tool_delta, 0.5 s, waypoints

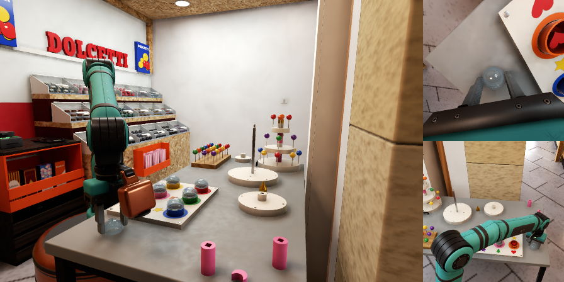R -242 300 573, 0 100 0, 68 0 73, 47. Camera 1101, 0 15 99, 100 -1 0

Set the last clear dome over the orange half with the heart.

R522548451500500500497
